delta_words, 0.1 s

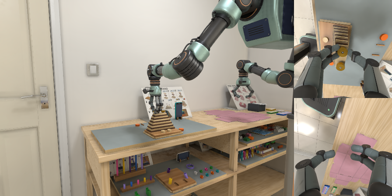R 683 135 1228, 0 100 0, -76 0 64, 35, tips 0 -26 130, 12 26 131, -12 25 131. L 46 176 1005, 0 100 0, -52 0 85, 18, tips 0 19 145, 12 -16 146, -12 -16 146. Base. Camera 326, 0 10 99, 100 2 0

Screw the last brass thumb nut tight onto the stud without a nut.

R right 0 tipaway 0 open 1t500500500i500499500m500500500 L right 1 up 1 near 1 ccw 18 open 2t500502500i500498500m500498500 B500500500
